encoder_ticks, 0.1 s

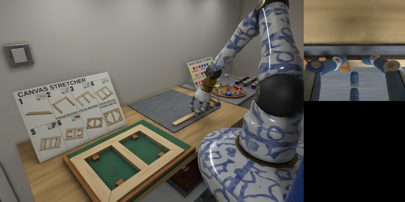R joints 62 46 32 114 -49 15 -54, 469 -245 841, 29 0 -96, 50 86 15, 34, tips 0 -25 147, 22 13 147, -22 13 147. Torso joints 571. Base. Camera -52 533 1325, 69 -59 -42, -66 -75 -2
2757,2577,2413,3351,1491,2223,1435,34,0,-25,147,22,13,147,-22,13,147,571,0,0,2048

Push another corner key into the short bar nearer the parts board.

2760,2611,2466,3268,1512,2364,1413,35,0,-25,147,22,13,147,-22,13,147,571,0,0,2048
